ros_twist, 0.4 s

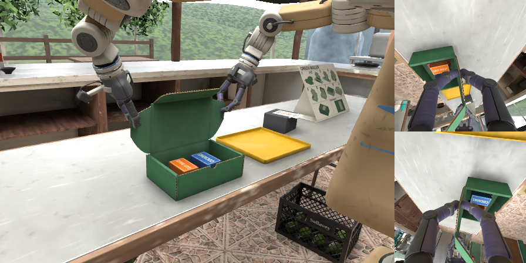R 603 -154 973, 21 42 -89, -97 0 -23, 0, tips 0 -8 145, 0 7 146. L 608 152 973, 20 -42 -88, 97 -2 23, 0, tips 0 6 145, 0 -9 146. Base. Camera -16 451 1183, 73 -60 -32, -62 -78 4

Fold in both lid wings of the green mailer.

right_twist: {linear: {x: -0.014, y: 0.001, z: -0.002}, angular: {x: 0.04, y: -0.02, z: -0.20}}
right_gripper: {position: 0.000}
right_thumb: {thumb_x: 0.000, thumb_y: 0.000, thumb_z: 0.000}
right_index: {index_x: 0.000, index_y: 0.000, index_z: 0.000}
left_twist: {linear: {x: -0.010, y: -0.001, z: -0.004}, angular: {x: -0.04, y: 0.00, z: 0.17}}
left_gripper: {position: 0.000}
left_thumb: {thumb_x: 0.000, thumb_y: 0.000, thumb_z: 0.000}
left_index: {index_x: 0.000, index_y: 0.000, index_z: 0.000}
cmd_vel: {linear: {x: 0.000, y: 0.000}, angular: {z: 0.000}}
